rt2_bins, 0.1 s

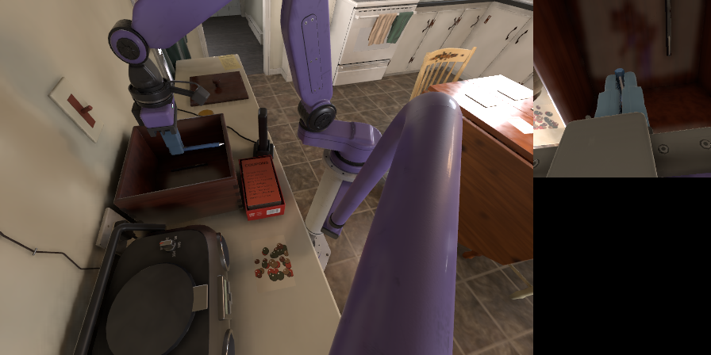R 378 301 190, 3 5 -100, 72 -70 -2, 7. Camera 18 477 518, 30 -51 -80, -86 -51 0

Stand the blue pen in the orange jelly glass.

0 134 121 138 139 123 134 255
